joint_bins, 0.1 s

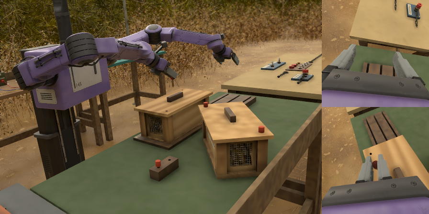R joints 110 5 78 100 61 41 38, 443 231 242, 34 70 -62, 90 -44 0, 16. L joints 120 56 42 65 38 84 66, 603 665 224, 18 75 -63, 97 -24 0, 92. Torso joints 745. Base. Camera 1011 -995 528, -44 84 -31, 89 44 -8

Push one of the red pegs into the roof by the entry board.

125 125 127 126 125 126 130 1 128 128 128 128 128 128 128 249 128 128 128 128
